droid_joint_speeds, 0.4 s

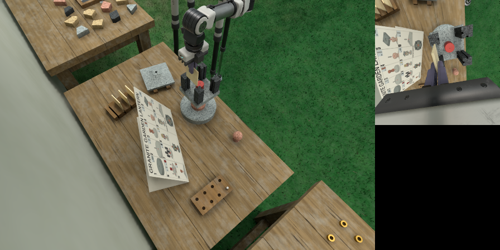R joints -69 104 76 86 -104 -104 99, 733 223 359, 1 -1 -100, -87 49 -1, 5. Torso joints 631. Base. Camera 1306 448 1042, -42 -18 -89, -40 92 0

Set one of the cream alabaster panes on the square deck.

[-0.02, 0.09, 0.14, 0.01, -0.08, 0.13, 0.03, 1.00, 0.000, 0.000, 0.000, 0.000]
